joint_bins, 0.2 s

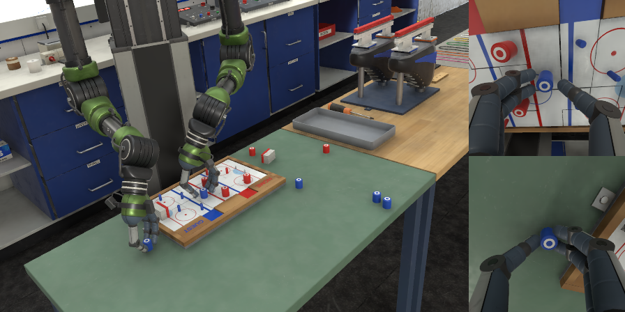R joints -17 -4 90 -31 -65 -120, 460 -147 23, -6 4 -100, -82 56 7, 14, tips 0 -16 146, 12 16 147, -12 14 147. L joints -31 -19 106 28 -63 129, 311 34 45, -3 5 -100, 27 -96 -6, 28, tips 0 23 145, 12 -23 147, -12 -22 147. Torso joints 709. Base. Camera 1386 -126 693, -86 21 -46, 29 95 -10

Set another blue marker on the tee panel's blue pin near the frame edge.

128 128 128 128 128 128 0 128 127 128 128 128 128 128 127 128 129 127 135 127 122 130 63 128 128 128 128 128 128 128 128 128 128 128 128 128
